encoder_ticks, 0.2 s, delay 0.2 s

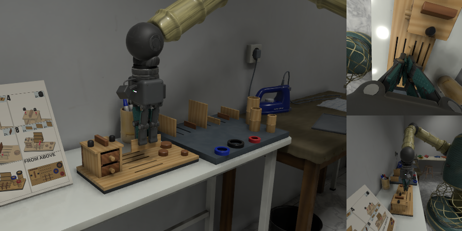R joints 116 2 63 99 -65 -63 7, 616 220 87, 0 -1 -100, 98 -21 0, 3. Torso joints 411. Camera 20 766 377, 65 -71 -28, -73 -68 2
3373,2070,2765,3178,1309,1328,2125,3,411

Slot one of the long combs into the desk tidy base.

3356,2053,2764,3176,1289,1341,2086,0,411
